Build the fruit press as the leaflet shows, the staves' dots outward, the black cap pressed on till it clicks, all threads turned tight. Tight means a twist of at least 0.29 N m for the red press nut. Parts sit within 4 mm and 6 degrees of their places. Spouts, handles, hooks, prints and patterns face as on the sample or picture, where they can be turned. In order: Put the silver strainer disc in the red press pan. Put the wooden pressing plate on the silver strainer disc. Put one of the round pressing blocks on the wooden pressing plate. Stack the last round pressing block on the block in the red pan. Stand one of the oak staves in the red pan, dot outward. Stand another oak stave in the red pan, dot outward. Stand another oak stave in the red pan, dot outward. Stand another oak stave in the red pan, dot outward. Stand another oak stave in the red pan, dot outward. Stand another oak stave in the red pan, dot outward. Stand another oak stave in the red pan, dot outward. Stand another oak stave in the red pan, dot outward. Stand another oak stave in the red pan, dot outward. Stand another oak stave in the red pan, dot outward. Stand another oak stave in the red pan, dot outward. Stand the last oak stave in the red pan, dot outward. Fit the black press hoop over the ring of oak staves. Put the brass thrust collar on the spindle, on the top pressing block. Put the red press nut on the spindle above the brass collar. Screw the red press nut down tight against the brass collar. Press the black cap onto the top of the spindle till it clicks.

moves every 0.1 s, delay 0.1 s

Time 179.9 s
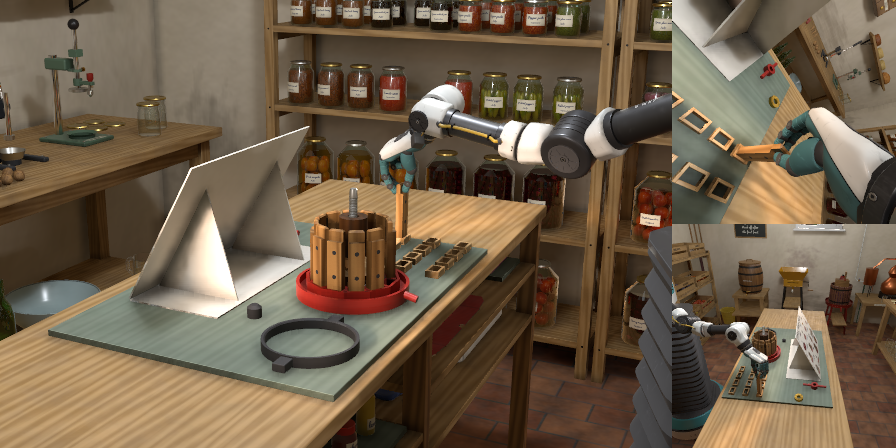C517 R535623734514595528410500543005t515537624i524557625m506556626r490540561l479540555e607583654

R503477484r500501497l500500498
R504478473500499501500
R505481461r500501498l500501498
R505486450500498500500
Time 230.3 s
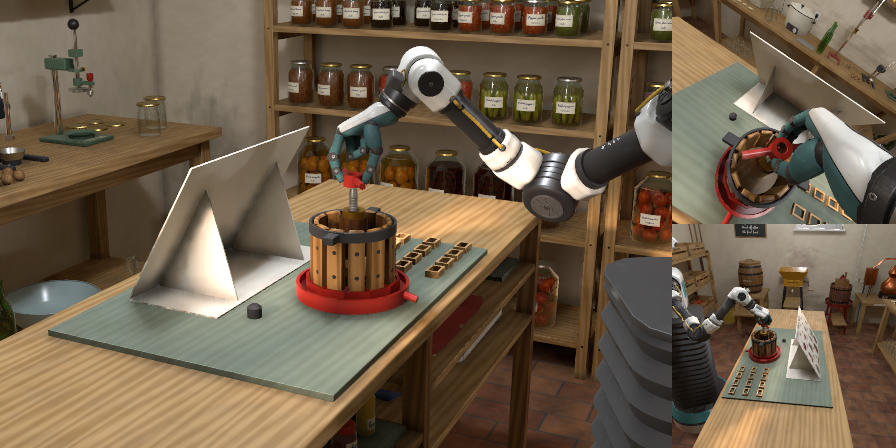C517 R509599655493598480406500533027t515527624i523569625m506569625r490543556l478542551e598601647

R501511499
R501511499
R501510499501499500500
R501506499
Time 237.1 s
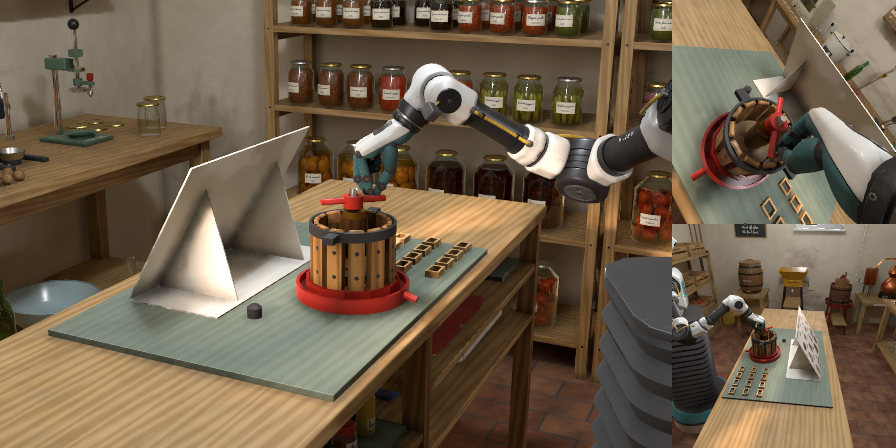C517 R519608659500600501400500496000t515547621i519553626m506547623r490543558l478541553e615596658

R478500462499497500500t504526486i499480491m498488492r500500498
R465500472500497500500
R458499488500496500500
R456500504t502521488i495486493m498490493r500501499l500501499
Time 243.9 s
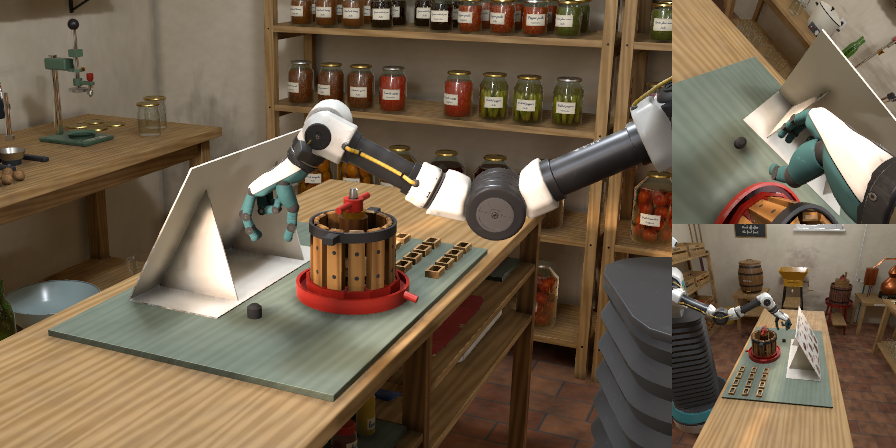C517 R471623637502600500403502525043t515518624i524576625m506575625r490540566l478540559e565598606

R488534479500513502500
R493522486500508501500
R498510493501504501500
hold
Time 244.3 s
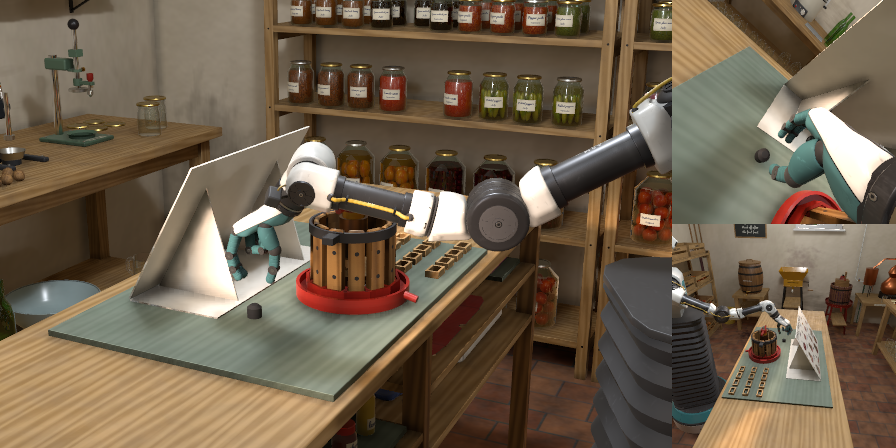C517 R465637628501600500409501542043t515518624i524576625m506575625r490540566l478540559e564599597

hold
R501498499500500500500
hold
hold
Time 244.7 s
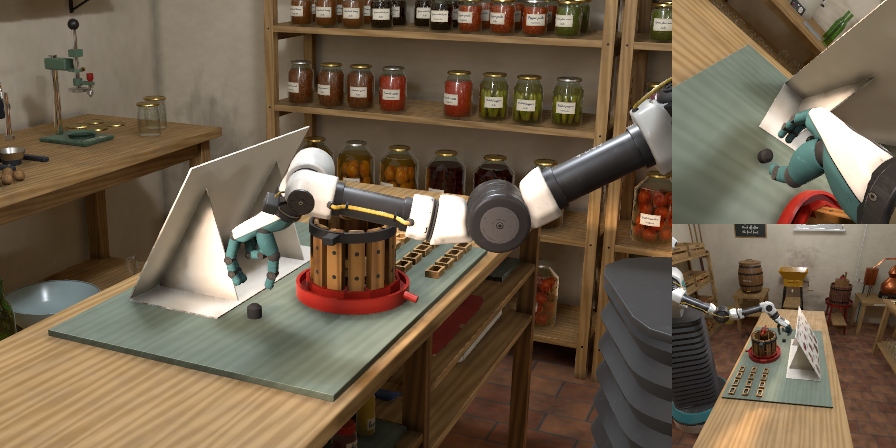C517 R465638628500600501410500543043t515518624i524576625m506575625r490540566l478540559e564599597

R501502499
R501507499
R502515499
R501520499499501500500
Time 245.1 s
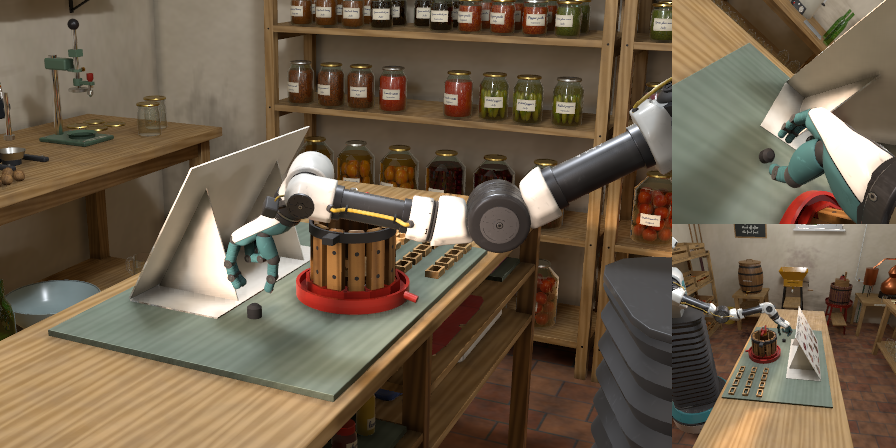C517 R465640628500600500410500543043t515518624i524576625m506575625r490540566l478540559e564599597

R501521499
R501517499t500505500i500495500m500495500
R501511499
R502507499t500505500i500495500m500495500
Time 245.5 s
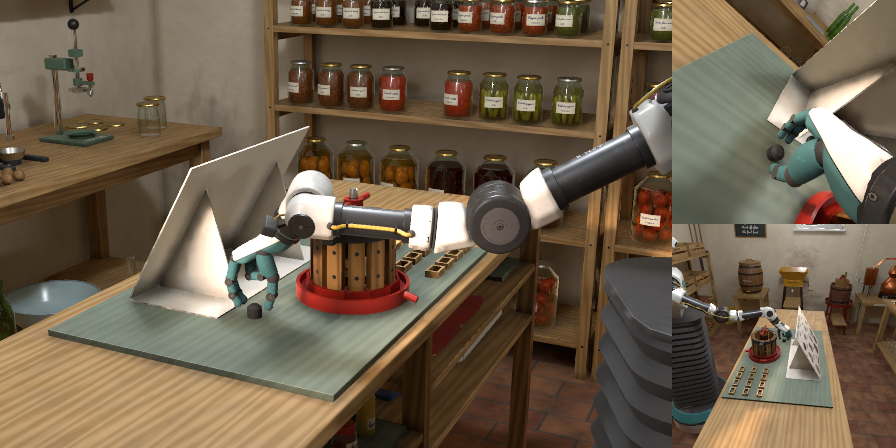C517 R465648628501600499410501544038t515520624i524573625m506573625r490540566l478540559e564600597

Rt500504500i500495500m500495500
Rt500504500i500496500m500495500
R501498499t500504500i500495500m500495500
Rt500504500i500495500m500495500
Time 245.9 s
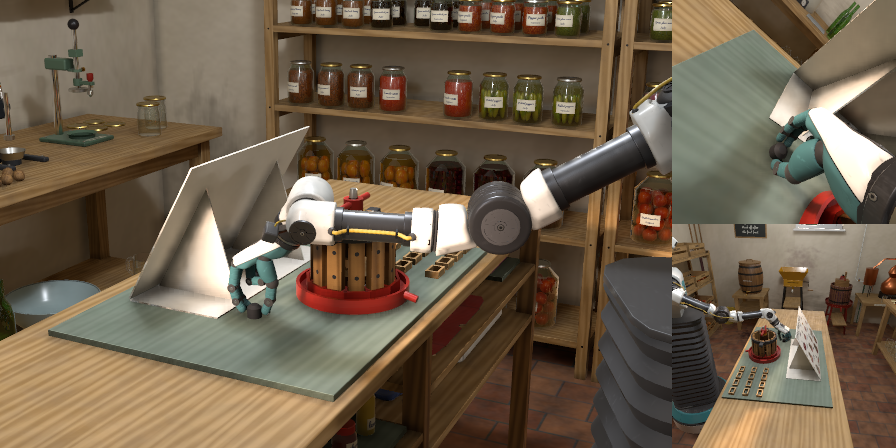C517 R465650628500600499410501544026t515526624i524567625m506566625r490540566l478540559e564600597

Rt500505500i500495500m500495500
Rt500500499i500495500m500495500
Rt500504499i500499500m500498499
Rt501511497i499497499m500497498r500501498l501500499
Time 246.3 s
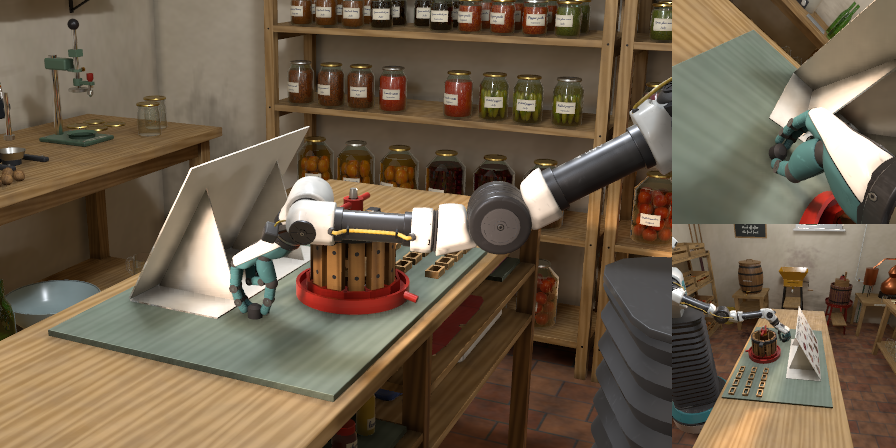C517 R465650628500600499410501544022t515526625i524562626m506562626r490540566l478540559e564600597

Rt502517496i499496498m500495497r500500497l501500497
R502497499i499494498r500500497
Ri499492497m500493497r500500497l501500498
Rt501514496r500500497l500500498
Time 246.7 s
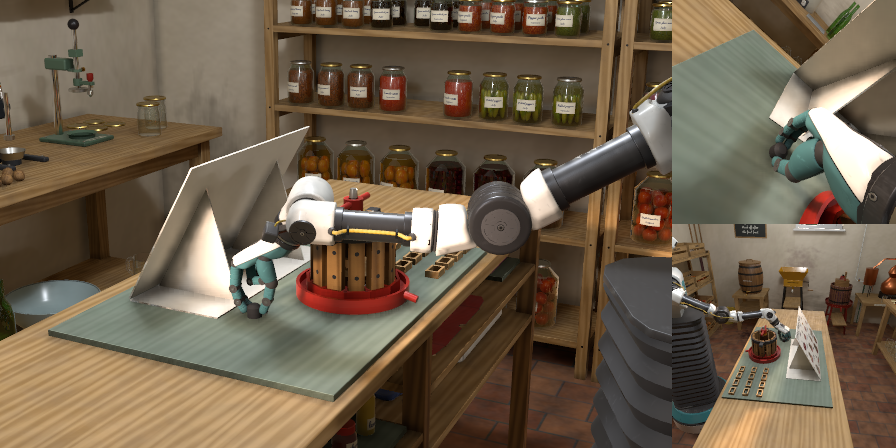C517 R465650628500600499410501544019t515529624i524564625m506563625r490540563l479540556e564600597

Rr500500497l500500498
R501497499
R501495499i499493498r500500497l500501498
R502489500500499500500
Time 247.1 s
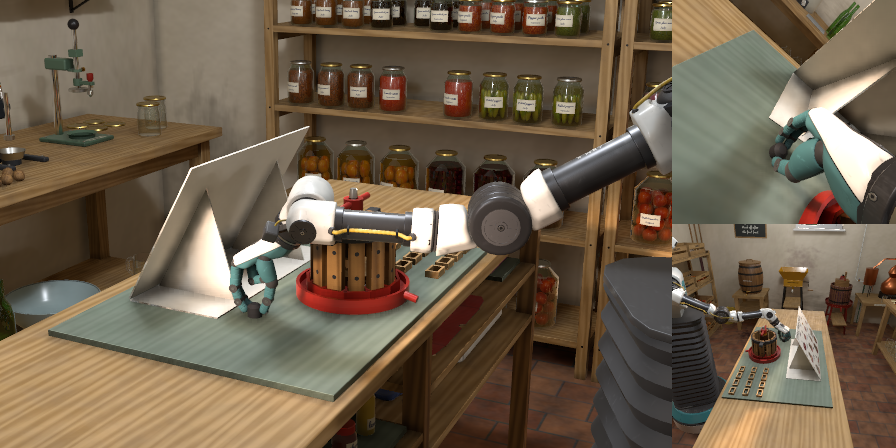C517 R465650628500600499410501544019t515529624i524563625m506562625r491540560l479540554e564600597

R503482501500498500500
R506473503500496500500r499501499l500501498
R511464506500494500500
R516458510500492500500
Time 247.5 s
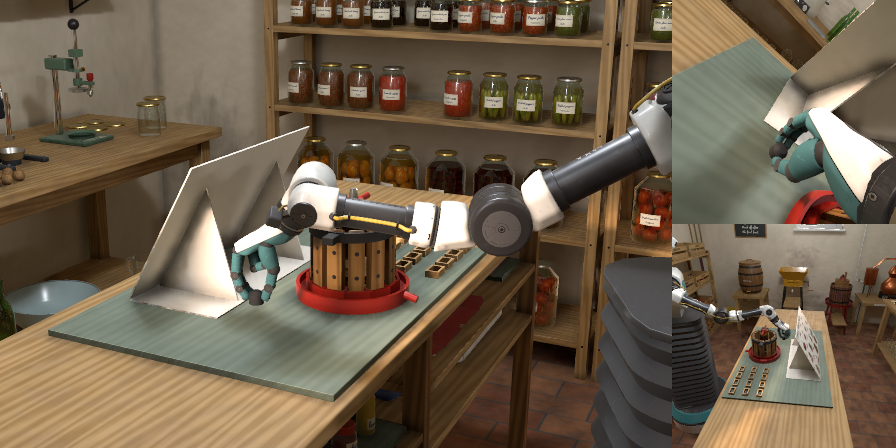C517 R466642629500600499409501541019t515529624i524563625m506562625r490540557l478541552e565601598

R521455514500491500500r500501499
R524453516500490500500
R527453517500489500500
R528454518500489500500r500502499
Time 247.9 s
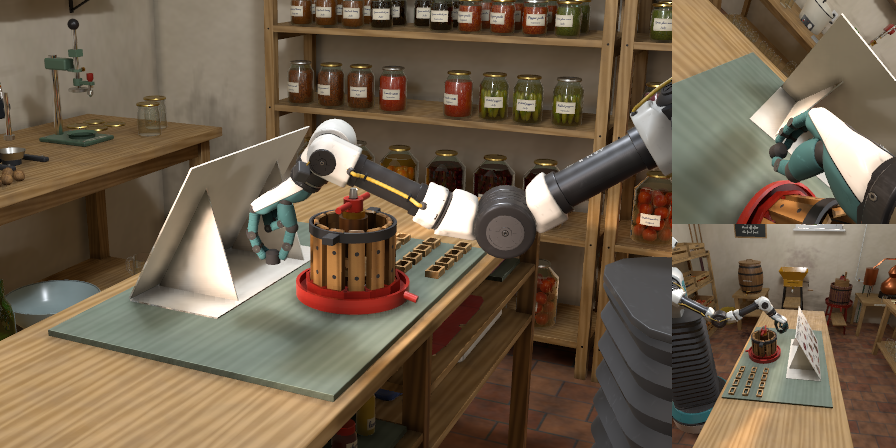C517 R474625635500600500404500529019t515529624i524563625m506562625r490541556l478542551e568604604

R529455519500490500500
R531456519500490500500
R533459519500489499500
R536463520499489499500
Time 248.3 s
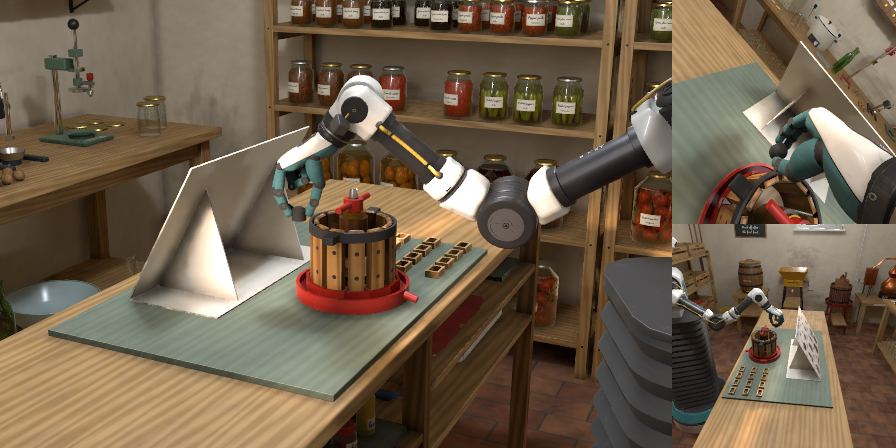C517 R486608642499600500401499515019t515529624i524563625m506562625r490543556l478542551e572603616

R540467520499489499500
R541474520500489500500
R538481518500490500500
R531488514499493500500
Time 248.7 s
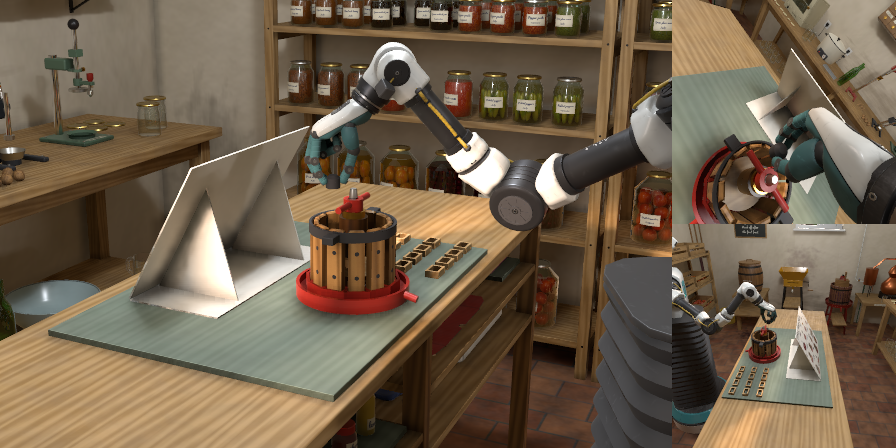C517 R501597651500600501400500499019t515529624i524563625m506562625r490543556l478542551e580601633

R522493509499495500500
R512496503
hold
R501498499500500499500
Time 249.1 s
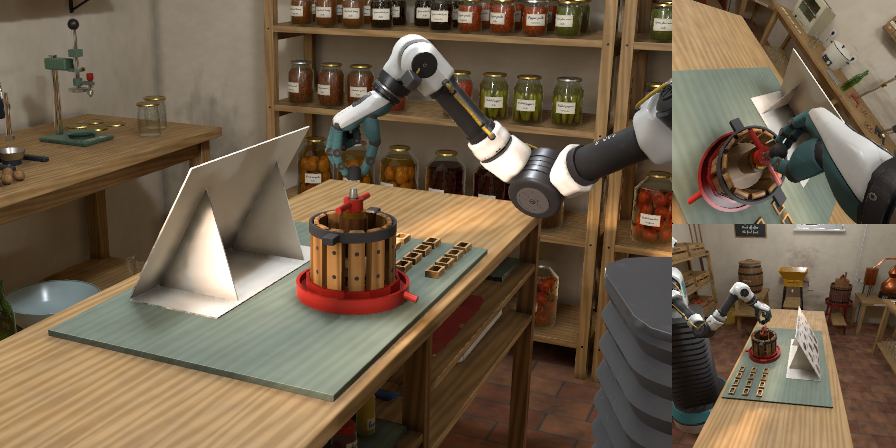C517 R508594654499600500400499493019t515529624i524563625m506562625r490543556l478542551e591598645

hold
hold
R501500499t501516495i498492498m500492497
R501502499t502519494i498490497m500490496
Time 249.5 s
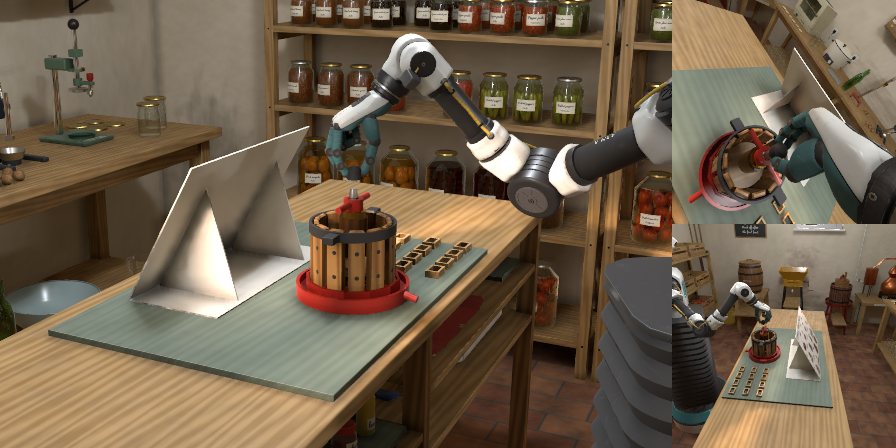C517 R508595654500600500400500493019t515529624i524563625m506562625r490543556l478542551e591598645

R501506499
R500509499m499490496
R500511499
R501511499
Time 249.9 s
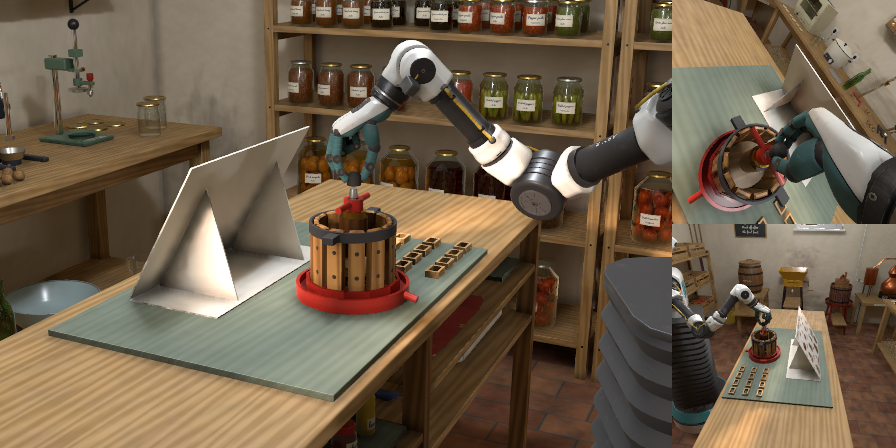C517 R508598654500600500400500493019t515529624i524563625m506562625r490543556l478542551e592599645

R501508499
R501505499t501515496i499492498m500493497
R501502499t500505499i500497499m500498499
R501501499t500499500i500501500m500501500
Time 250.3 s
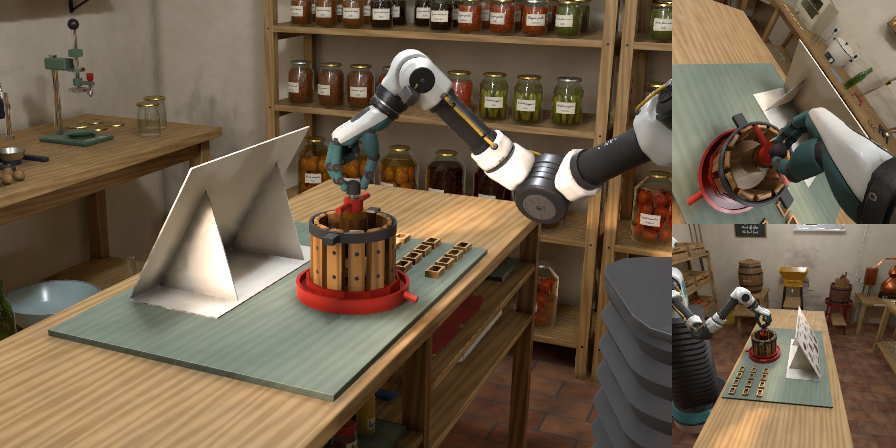C517 R508602654500600500400500493019t516529624i524563625m506562625r490543556l478542551e594601645

Rt500497500i500503500m500503500
R501498499t500496500i499505500m500504500
R501493498
R502488498t500506500i500495500m500495500r500497510l501498509
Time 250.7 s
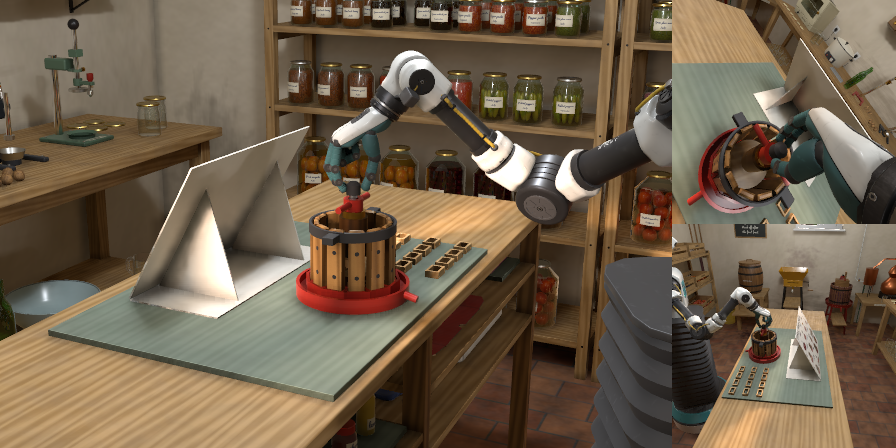C517 R508602655501600500400501493027t515525624i524567625m506566625r490543556l478542551e594601645

R502487498t500506500i500494500m500495500
R501489498t499506500i500495500m500495500
Rt499504500i500494500m500496500
Rt500504500r500500501
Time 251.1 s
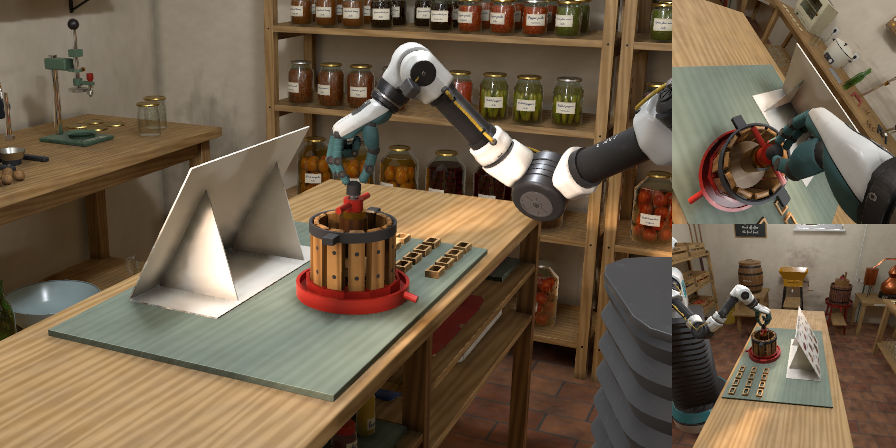C517 R508598654500600500400500493016t515531624i524562625m506561625r490540565l479539560e592600645

Rt500504499i500498499m500498499
R501499499t501512497i499495498m500494498r500501498l500500498
R501501499t500503499i499498499m500498499r500501500l500500499
R502503499t501507498i499495499m500496499r500500498l500500498
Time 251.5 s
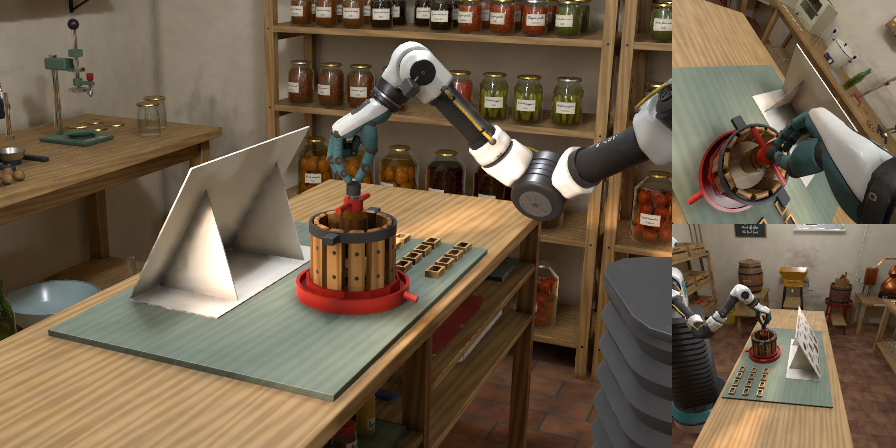C517 R508598654500600500400500493002t515540623i523556624m506557624r490541565l479540559e592600645

R502506499r500500497l500500497
R502510499500500500500t500501500i500499500m500498500
R501513499r500501498
R501516499r500501498l500501499
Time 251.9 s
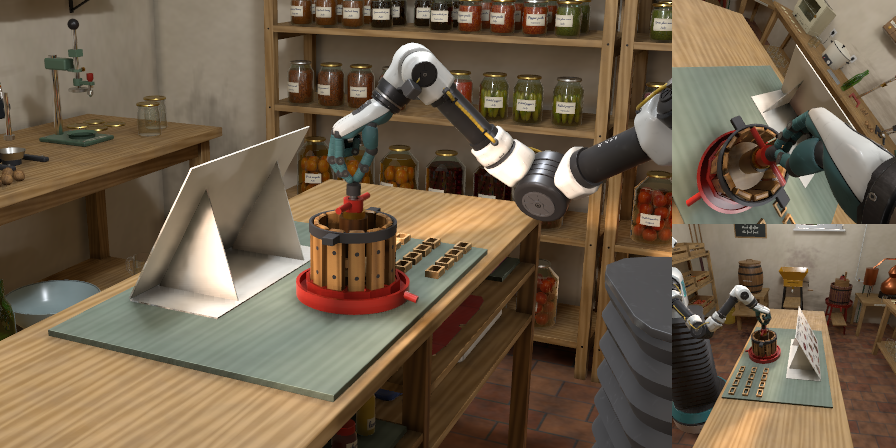C517 R508598654498600500400499494000t516540623i523555624m506557624r490541562l479540556e593600645

R501518499l500501498
R501520499r500500498
Rt500499500m500499500r500500498l500500498
R500520499
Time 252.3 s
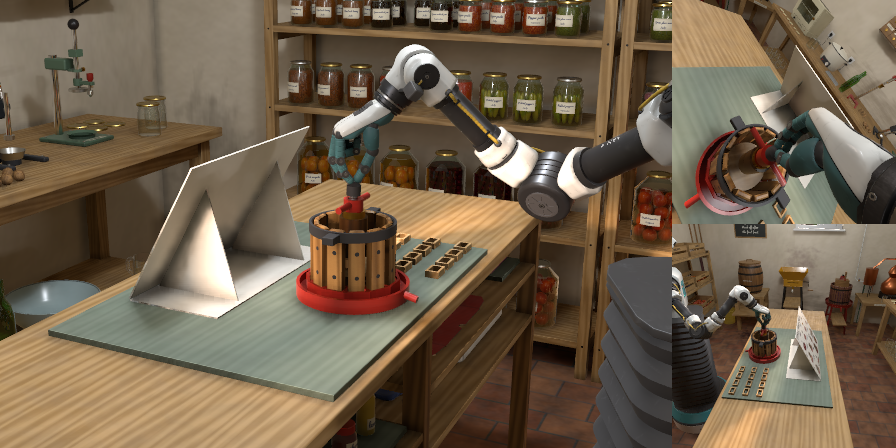C517 R508598654497600501400497494000t515541622i523555624m506557624r490541560l478541554e594600645

Rt500499500
Rt500500501
Rm500498500r500500501l501500501
Rl501500502
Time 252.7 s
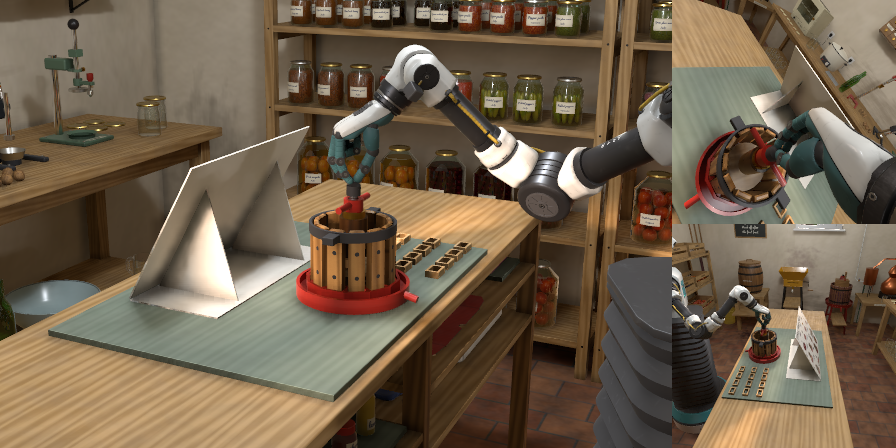C517 R508598654497600501400497494001t515541622i523555624m506557624r490541559l478540553e594600645

Rr500500502
R500517499
R500512499
R500506499t501498500i500501500m500499499l500500501
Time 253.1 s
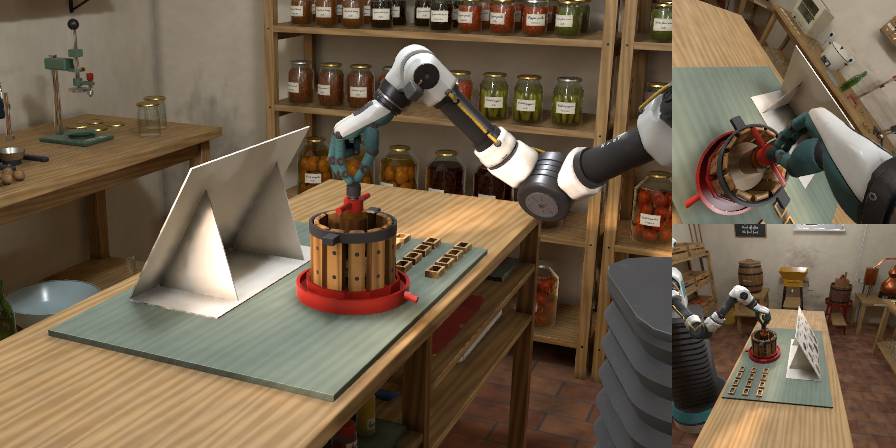C517 R508598654498600501400498493001t515541622i523555624m506558624r490541561l479540555e594600645

R501501499t500492502i500506501m500504501r499500502l500500502
R501498499t500485502i501513501m500511501r500498503l500498503
Rt500483502i501513501m500512501r500498504l500498503
Rt500487501r500499503l500499502
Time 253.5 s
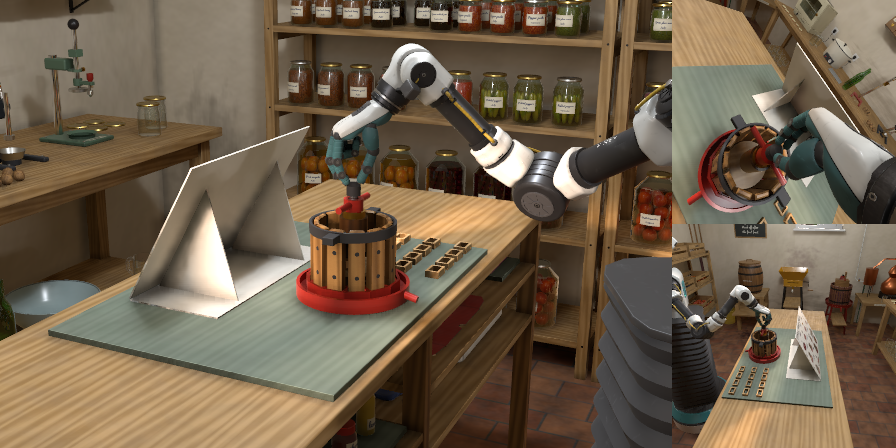C517 R508599655500600500400500493019t515531624i524565625m506565625r490540563l479539558e593600645

Rt500495500
Rr500501501l500501501
R501499499
R500502499
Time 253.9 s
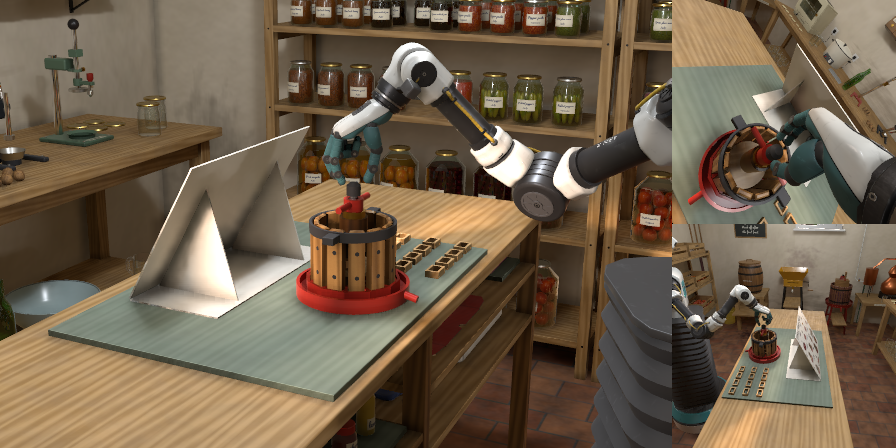C517 R508598654500600500400500493032t515523624i524570626m506570625r490540566l478539559e593600645

R501504499
R501506499
R501506499
R501505499t500505500i500494500m500495500
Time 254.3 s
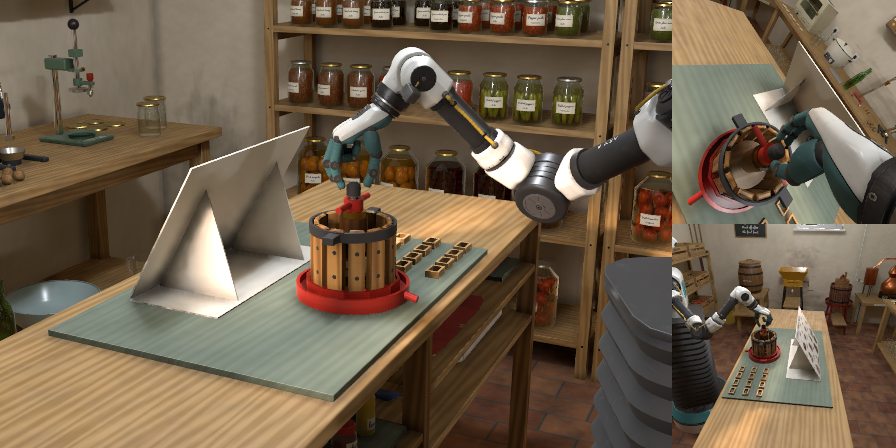C517 R508601654500600500400500493032t515523624i524570626m506570625r490540566l478539560e594601645

R501503498
Ri500494500m500495500
Rt500504500i499494500m500495500
R501499499i499499499m500495500
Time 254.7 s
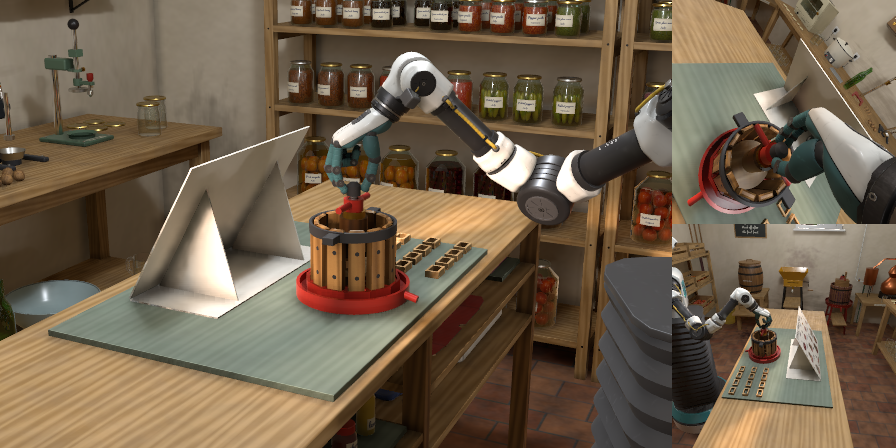C517 R508602654500600500400500493022t515528624i524564626m506564625r490540566l478539560e595602645

Rt500501500i499497499m500499500
R501498499t501506498i499495498m500498498r500500499l501500499
R501496499t501511497i499492498m500496497r500500497l501500497
R501495499t501511497i499492498m500495498
Rt501512497i499492498r500500497l501500497
Rt501513496i499491497m500495498r500500497
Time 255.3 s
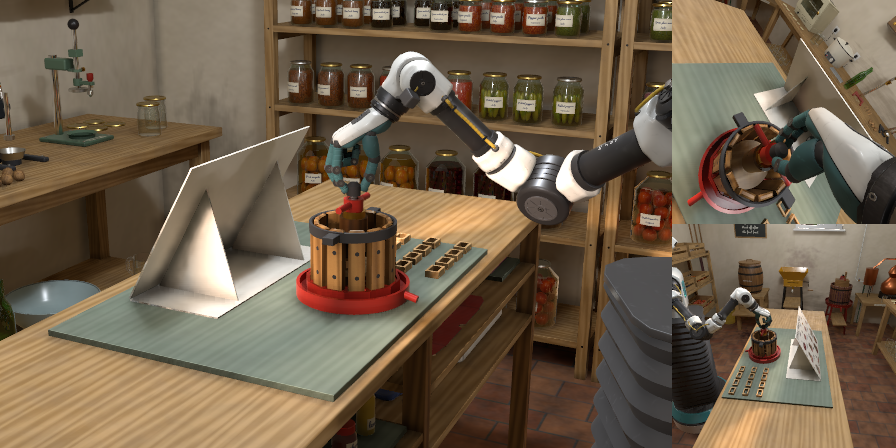C517 R508602654500600500400500493020t515529624i524564626m506563625r490540564l479539557e594602645

Rm500494498r500500497l500500498
Ri498491498r500500497l500500498
Rt501510497i499493498m500495498
Rt500503499i500498499m500499499r500500501l501500500
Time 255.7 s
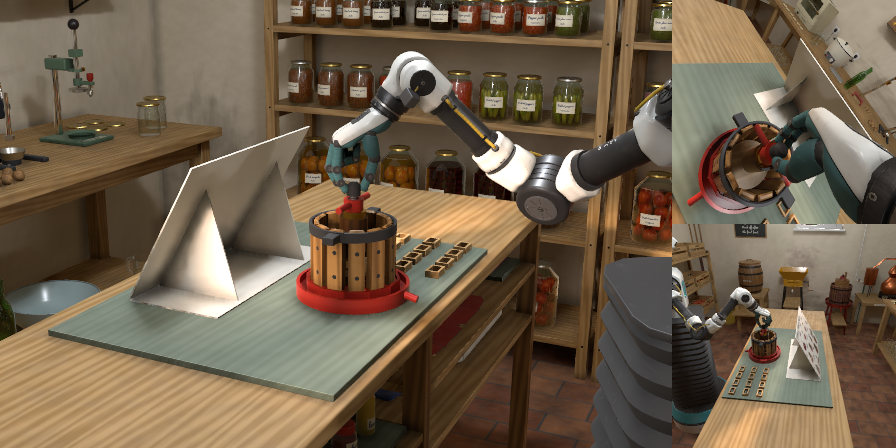C517 R508602654500600500400500493019t515529624i524563626m506563625r490540560l479539555e594602645

Rt500499500i500501500m500501500l500500502
Rt500497500i500503500m500503500
Rt500495500i500505500m500505500l500500501
Rt500493500i499509499m500509500r500500502l500500502
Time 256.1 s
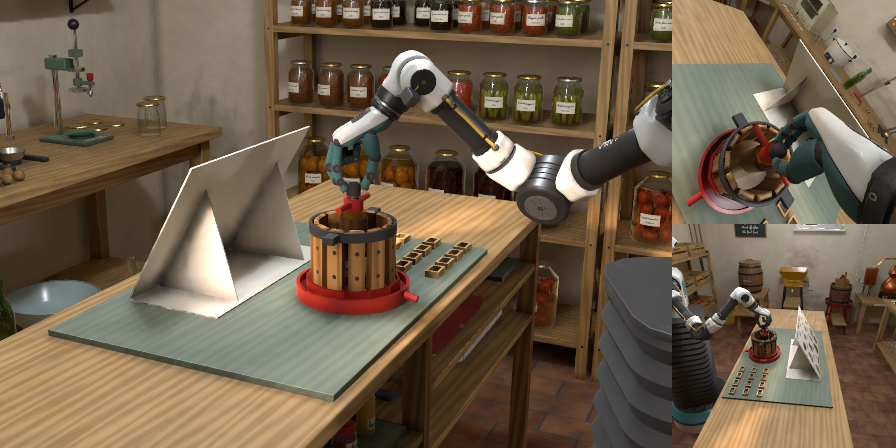C517 R508601654500600500400500493023t515527624i525565626m506564625r491540561l479539556e594601645

Rt500496500i499506499m500506500
Ri499503500r500500502
Rt500495500i500505500m500506500r500500502l500500502
R501495499
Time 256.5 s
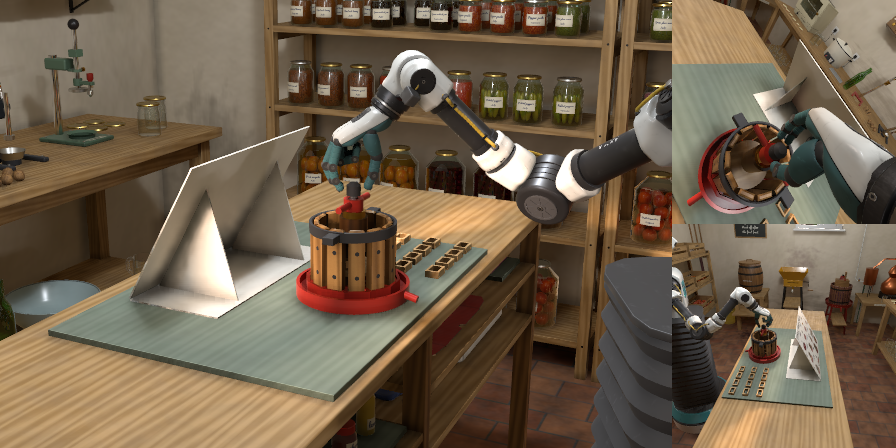C517 R508602654500600500400500493036t515522624i524573625m506572625r491540563l479539557e594601645

R502490498m500504500r500500502
R503482497
R507475495
R515469489
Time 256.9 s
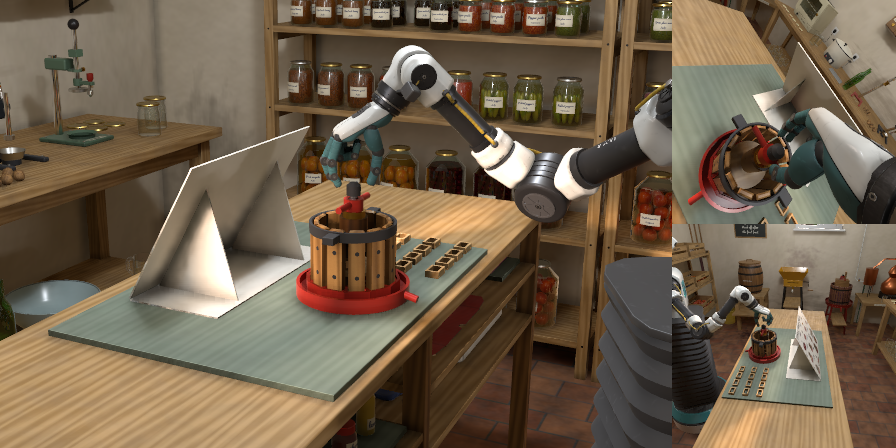C517 R509599654500600500400500493045t515517624i524577625m506577625r491540566l478539559e593600645

R524467482
R532467475
R537469472l500500501
R539472471
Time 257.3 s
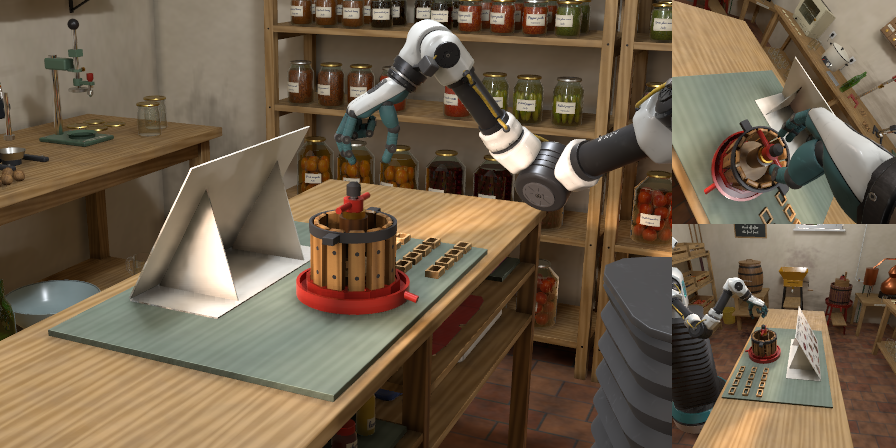C517 R517587648500600500400500494046t515517624i524577625m506577625r491540566l478539559e596596650

R537475473
R528481478
R519486484
R508493491
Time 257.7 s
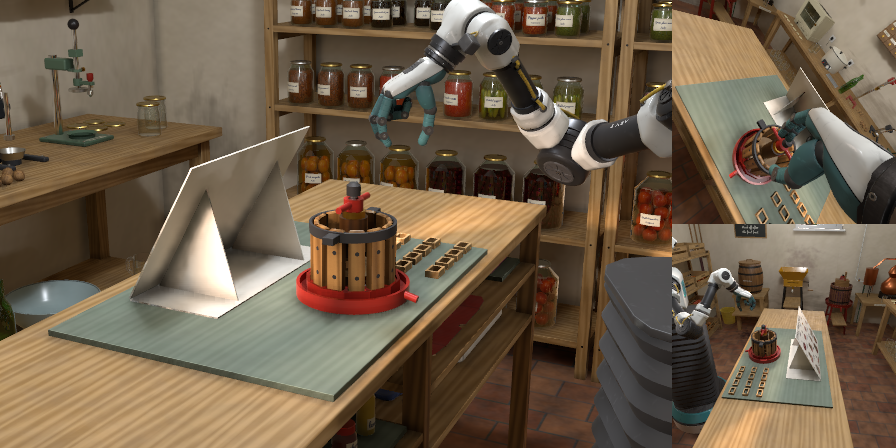C517 R531577639500600501400500494046t515517624i524577625m506577625r491540566l478539560e607587660

hold
hold
hold
hold
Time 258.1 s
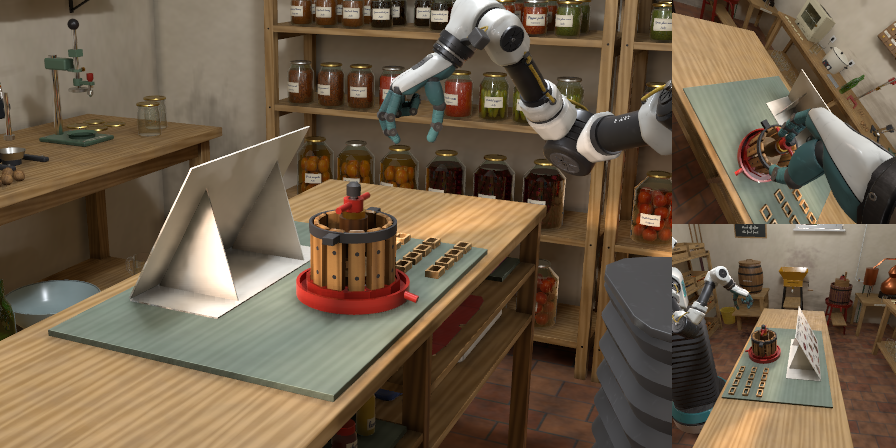C517 R533576637500600500400500493046t515517624i524577625m506577625r491540566l478539560e609584662

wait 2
R499498498
hold
R499498498
hold
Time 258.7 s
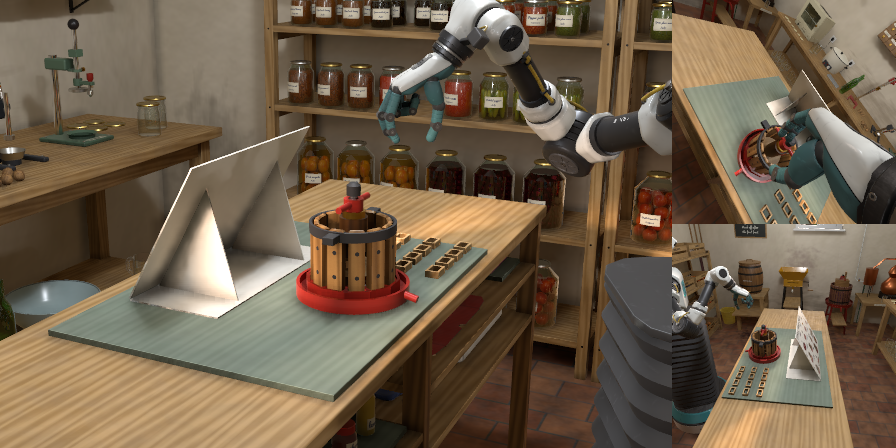C517 R533576637500600500400500493046t515517624i524577625m506577625r491540566l478539560e609584662

hold
hold
hold
hold
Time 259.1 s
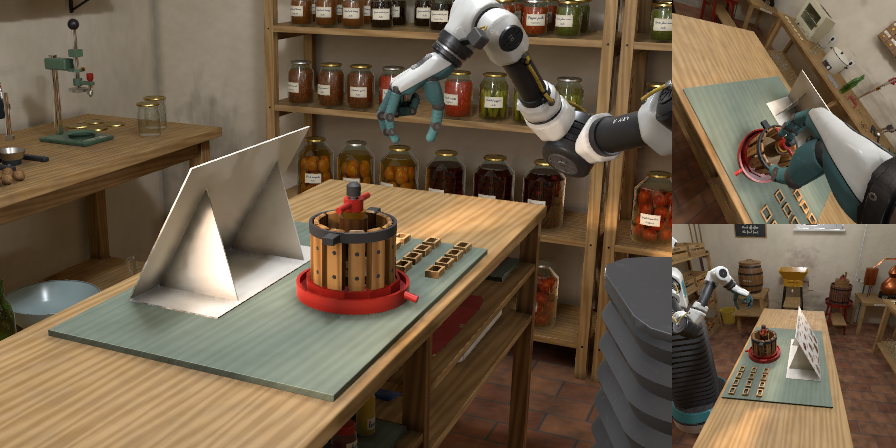C517 R533576637500600500400500493046t515517624i524577625m506577625r491540566l478539560e608584662

hold
hold
hold
hold
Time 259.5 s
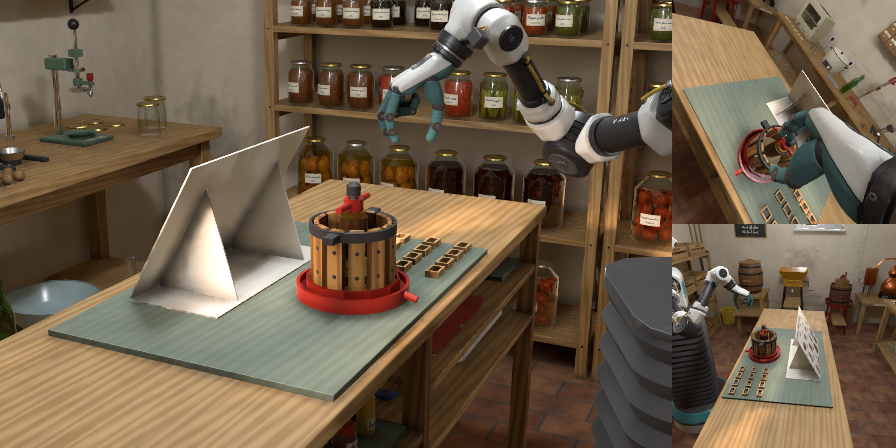C517 R533576637500600500400500493046t515517624i524577625m506577625r491540566l478539560e608584662

done
